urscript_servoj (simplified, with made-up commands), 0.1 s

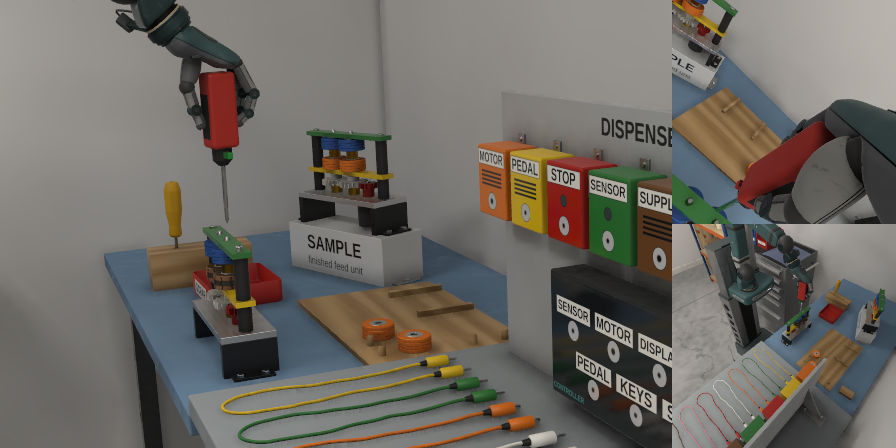R joints 2 -10 118 35 1, 504 0 1170, 1 1 -100, 100 -4 1, 36, tips 15 22 124, 21 72 125, 4 75 125. Torso joints 625. Base. Camera 59 -1483 1320, 38 90 -20, 92 -40 -6
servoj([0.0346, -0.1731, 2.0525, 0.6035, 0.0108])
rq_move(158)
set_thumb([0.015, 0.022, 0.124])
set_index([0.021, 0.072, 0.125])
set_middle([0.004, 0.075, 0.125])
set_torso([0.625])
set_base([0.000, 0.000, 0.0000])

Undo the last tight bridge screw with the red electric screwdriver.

servoj([-0.0822, -0.1661, 2.0432, 0.6055, 0.0134])
rq_move(198)
set_thumb([0.018, 0.060, 0.109])
set_index([0.021, 0.047, 0.117])
set_middle([0.004, 0.060, 0.120])
set_base([0.000, 0.000, 0.0001])
